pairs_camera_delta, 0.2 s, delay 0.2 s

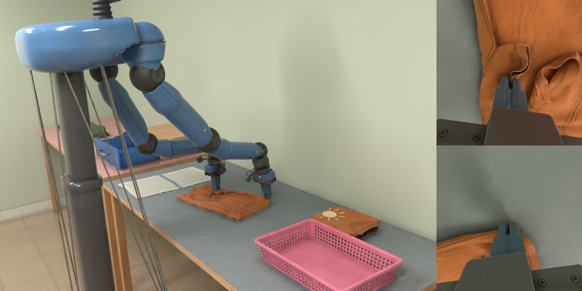R 222 221 1953, 22 89 40, 70 14 -70, 3. L -9 204 2091, 6 96 26, -71 22 -67, 4. Base. Camera 759, -6 -97 -25

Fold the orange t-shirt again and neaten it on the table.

R: position x=-22 y=-15 z=-26 rotation rx=-2.1 ry=-0.4 rz=+1.9 grip=+2 | L: position x=-16 y=-15 z=-18 rotation rx=+0.0 ry=+0.0 rz=+0.1 grip=+1 | base forward=+0 left=+0 turn_left=+0.0
